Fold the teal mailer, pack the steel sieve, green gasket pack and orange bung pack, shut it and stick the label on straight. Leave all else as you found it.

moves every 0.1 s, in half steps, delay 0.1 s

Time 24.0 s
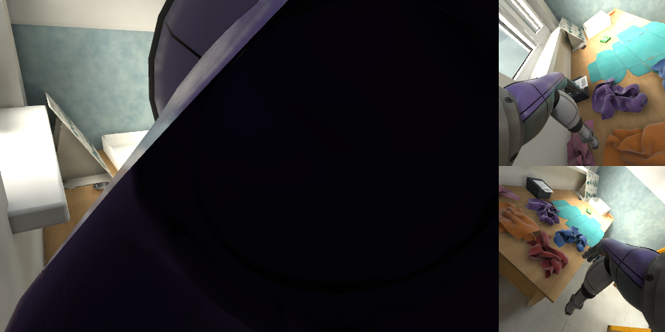C519 R605552352500600500429500570096t515488623i521606624m504606625r487607622e671522282 L490547335500600500571500430096t515512623i521394624m504394625r487393622e510504242

hold
B500499501
B499497502
B497494504
B495490506
B494487508
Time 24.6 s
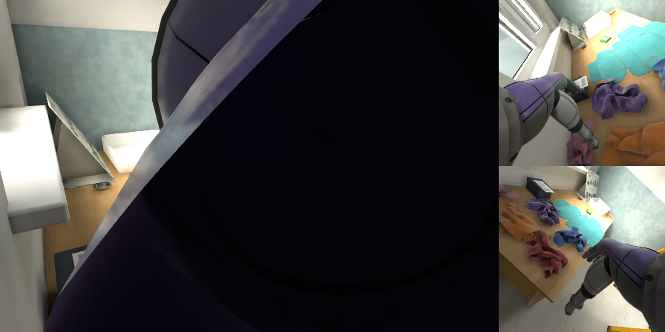C519 R606552353500600500428500570096t515488623i521606624m504606625r487607622e673522284 L491547335500600500572500430096t515512623i521394624m504394625r487393622e512504242

B493484509
B492481511
B491478513
B490476515
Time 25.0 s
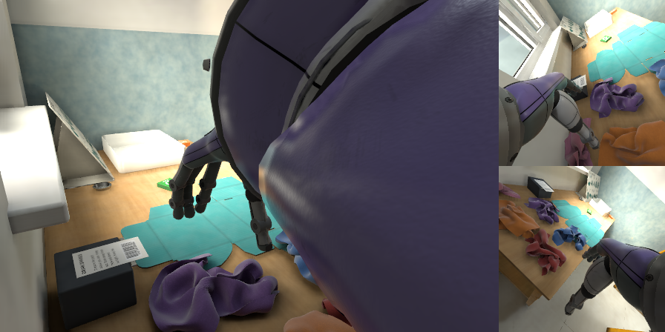C519 R610552356500600500426500568096t515488623i521606624m504606625r487607622e679522290 L495547335500600500574500433096t515512623i521394624m504394625r487393622e520504243

B489473516
B488470518
B487468519
B486467520
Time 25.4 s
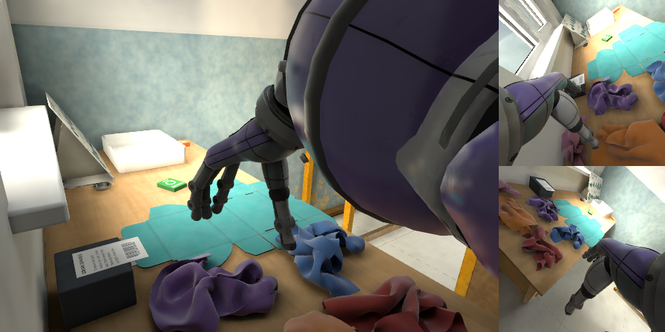C519 R615552362500600500423500564096t515488623i521606624m504606625r487607622e688522300 L502547335500600500577500436096t515512623i521394624m504394625r487393622e531504244

B486466521
B485463522
B484461523
B484460523
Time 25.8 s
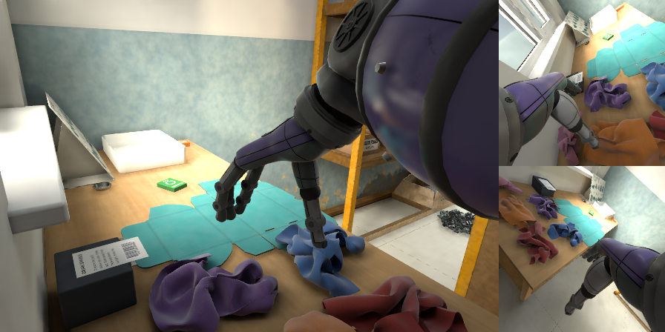C519 R622552370500600500419500559096t515488623i521606624m504606625r487607622e699522313 L511547335500600500581500441096t515512623i521394624m504394625r487393622e546504247

B484460524
B483460525
B483460524
B484460524
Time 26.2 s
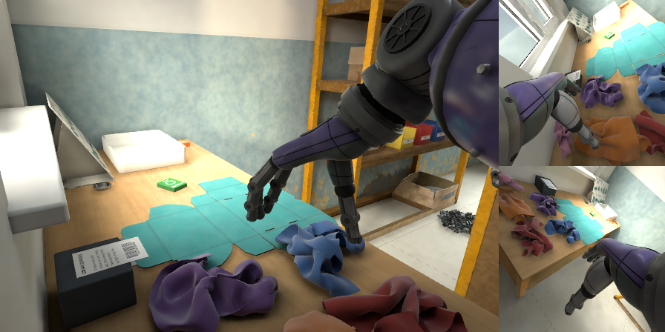C519 R629552380500600500415500553096t515488623i521606624m504606625r487607622e710522328 L520547337500600500585500447096t515512623i521394624m504394625r487393622e562504251

B484461524
B484461523
B484461523
B485463522
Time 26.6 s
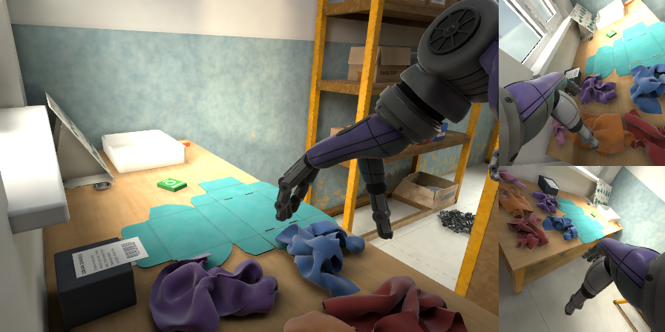C519 R635552390500600500412500547096t515488623i521606624m504606625r487607622e719522344 L530547339500600500589500454096t515512623i521394624m504394625r487393622e577504257

B486465521
B486467520
B487469519
B488470518
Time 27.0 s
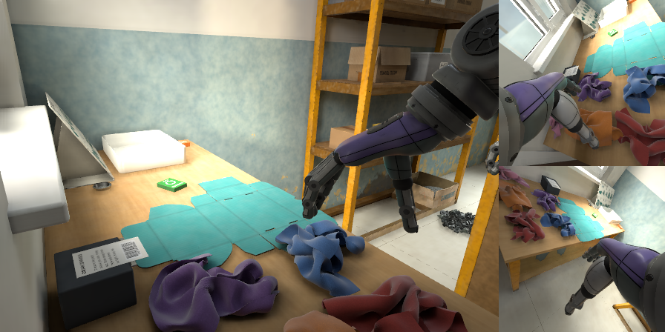C519 R640552399500600500409500541096t515488623i521606624m504606625r487607622e726522358 L538547342500600500591500459096t515512623i521394624m504394625r487393622e590504262

B489473516
B490475515
B491478514
B491481512
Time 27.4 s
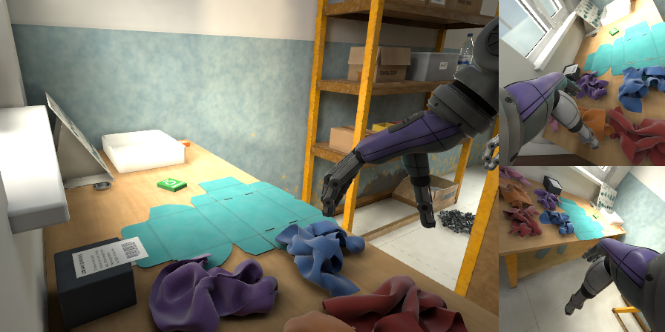C519 R643552406500600500407500536096t515488623i521606624m504606625r487607622e731522369 L544547344500600500593500464096t515512623i521394624m504394625r487393622e600504267

B492483510
B494486508
B496489506
B497493504
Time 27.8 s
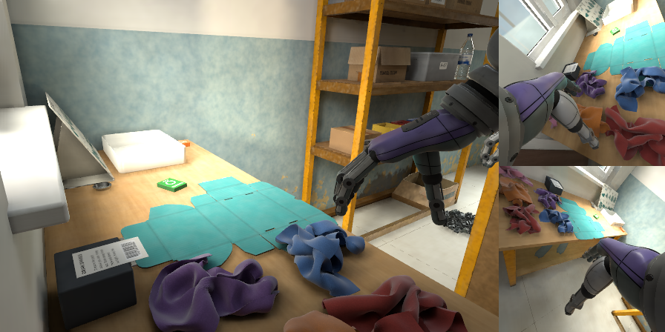C519 R645552410500600500406500534096t515488623i521606624m504606625r487607622e734522375 L548547346500600500594500466096t515512623i521394624m504394625r487393622e605504270

B498496502
B499498501
B500498502
B500495504
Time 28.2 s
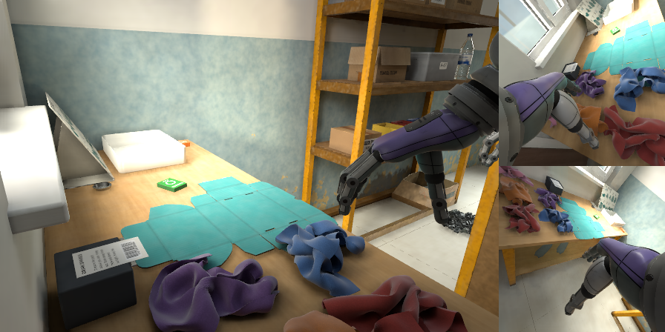C519 R645552411500600500406500533096t515488623i521606624m504606625r487607622e734522376 L549547346500600500594500467096t515512623i521394624m504394625r487393622e606504270

B499491506
B498488508
B498485510
B498483511
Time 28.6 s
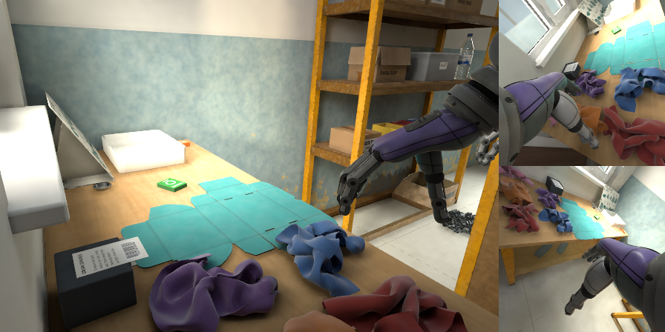C519 R645552414500600500405500531096t515488623i521606624m504606625r487607622e735522381 L549547347500600500595500469096t515512623i521394624m504394625r487393622e609504273

B498480513
B497477515
B497475517
B496472518
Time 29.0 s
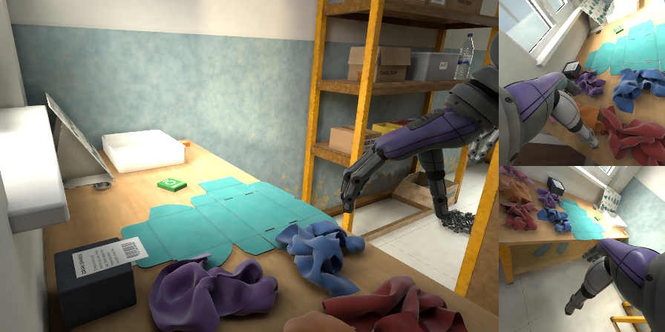C519 R644552420500600500404500527096t515488623i521606624m504606625r487607622e735522392 L551547349500600500596500473096t515512623i521394624m504394625r487393622e614504278

B496470520
B496468521
B496467522
B496465523
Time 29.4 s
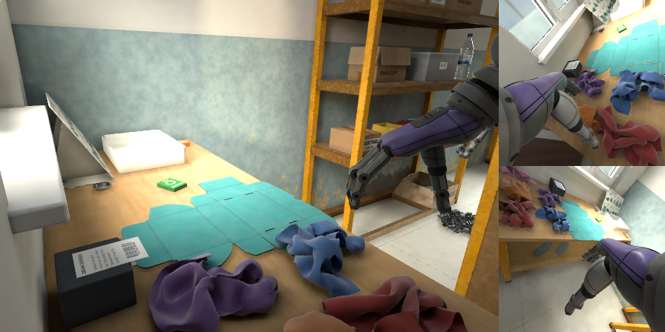C519 R642552430500600500402500521096t515488623i521606624m504606625r487607622e735522408 L554547353500600500598500479096t515512623i521394624m504394625r487393622e621504286

B496464524
B496462525
B496461526
B496460526
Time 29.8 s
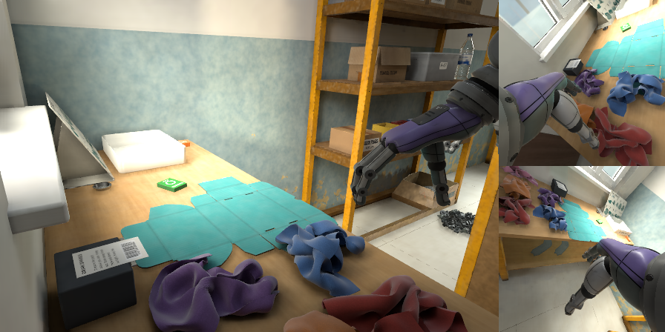C519 R639552441500600500401500514096t515488623i521606624m504606625r487607622e733522426 L557547358500600500599500486096t515512623i521394624m504394625r487393622e629504296

B495460527
B495460527
B495460527
B495460526
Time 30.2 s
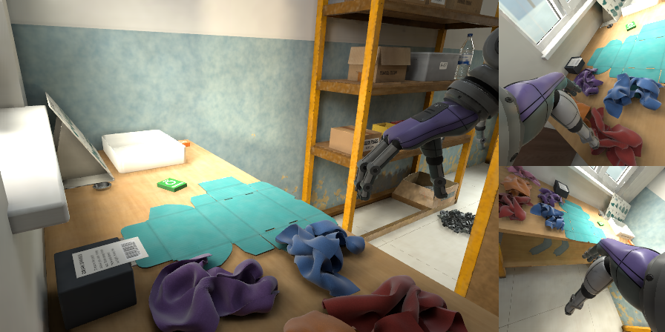C519 R635552452500600500400500506096t515488623i521606624m504606625r487607622e729522445 L560547363500600500600500494096t515512623i521394624m504394625r487393622e636504307

B496461525
B496461526
B496462526
B496463524
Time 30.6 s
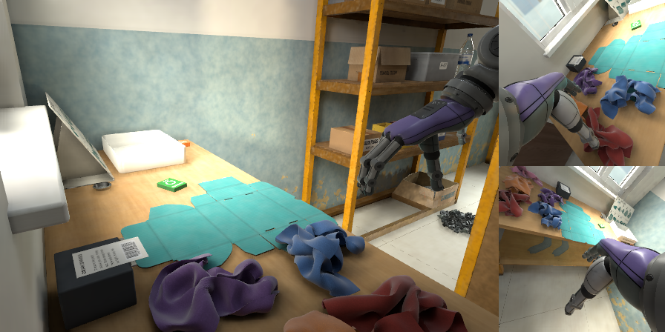C519 R630552463500600500400500498096t515488623i521606624m504606625r487607622e725522463 L562547369500600500600500502096t515512623i521394624m504394625r487393622e642504319

B496465523
B496467522
B496468521
B496471519
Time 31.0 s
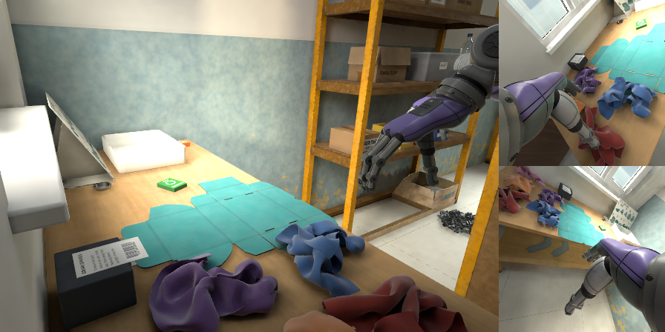C519 R624552473500600500400500492096t515488623i521606624m504606625r487607622e720522479 L563547374500600500600500509096t515512623i521394624m504394625r487393622e647504329

B496473518
B497475517
B498477515
B498480513
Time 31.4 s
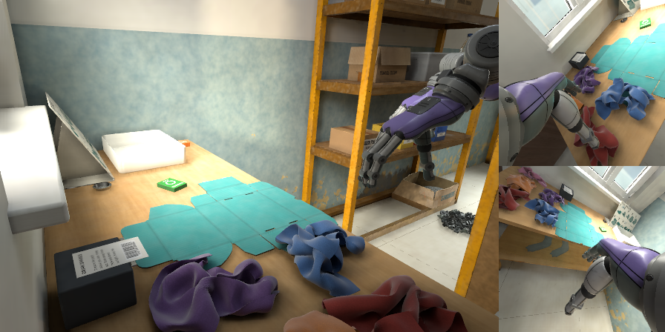C519 R620552480500600500401500486096t515488623i521606624m504606625r487607622e715522490 L564547378500600500599500514096t515512623i521394624m504394625r487393622e650504337

B498483511
B498486510
B498489508
B499492506
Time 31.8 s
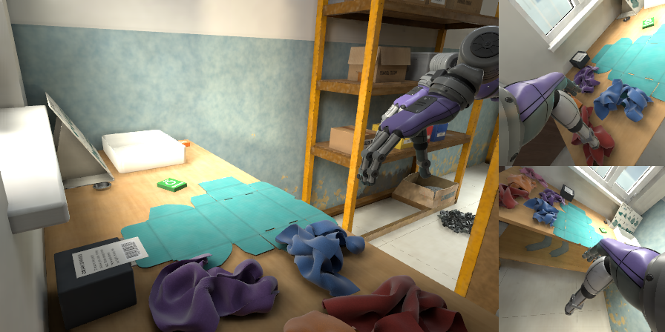C519 R617552484500600500401500483096t515488623i521606624m504606625r487607622e712522497 L565547380500600500599500517096t515512623i521394624m504394625r487393622e652504342

B499494503
hold
B500499501
B501498501
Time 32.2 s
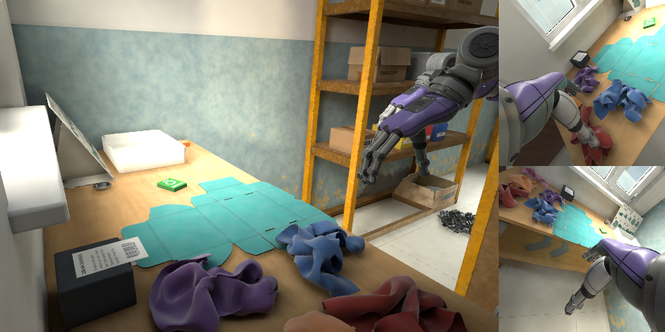C519 R616552485500600500402500482096t515488623i521606624m504606625r487607622e711522499 L565547381500600500598500518096t515512623i521394624m504394625r487393622e652504343

B501495502
B501493502
B502491503
B502488504
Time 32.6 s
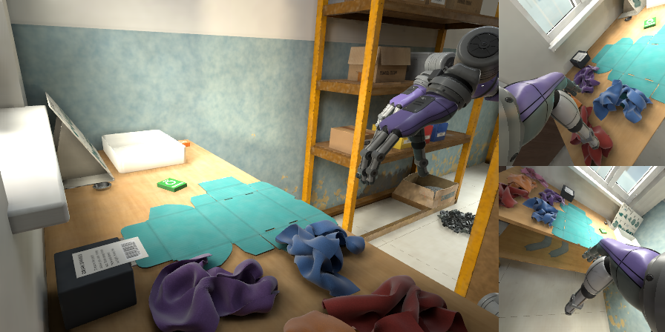C519 R615552487500600500402500482096t515488623i521606624m504606625r487607622e710522501 L564547382500600500598500519096t515512623i521394624m504394625r487393622e651504345

B502486505
B503484505
B504483506
B504481507
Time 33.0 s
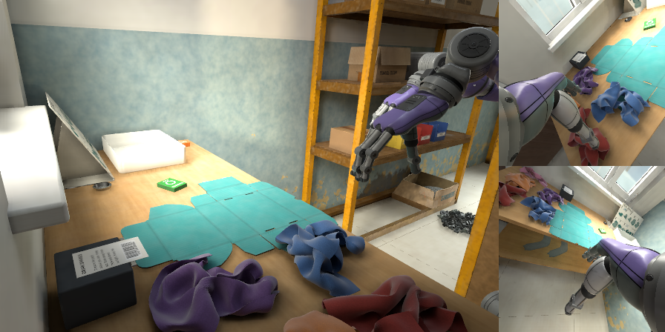C519 R612552491500600500402500480096t515488623i521606624m504606625r487607622e706522507 L562547386500600500598500520096t515512623i521394624m504394625r487393622e650504351

B504479507
B504477508
B504475508
B505473509
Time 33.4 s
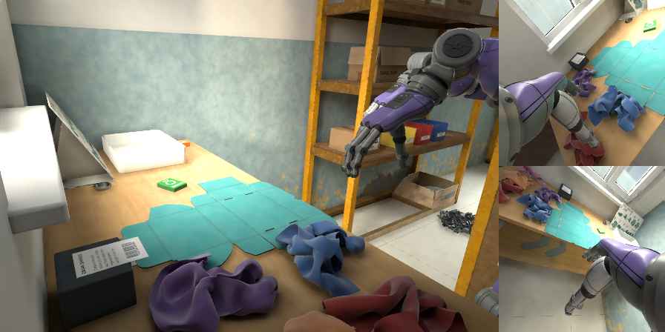C519 R606552498500600500402500478096t515488623i521606624m504606625r487607622e700522517 L559547391500600500598500522096t515512623i521394624m504394625r487393622e648504359

B506472509
B506471510
B506470511
B506467512
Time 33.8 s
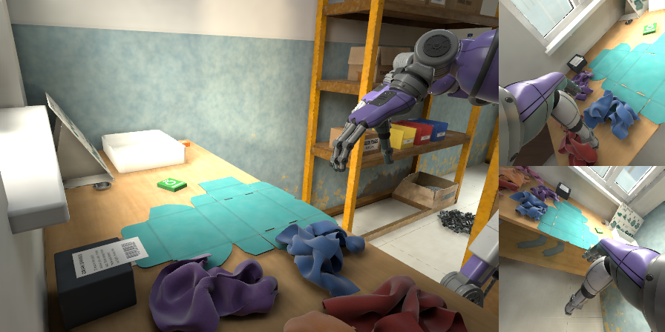C519 R599552506500600500403500475096t515488623i521606624m504606625r487607622e692522528 L555547399500600500597500525096t515512623i521394624m504394625r487393622e644504369

B506466512
B507465512
B507464512
B507463512
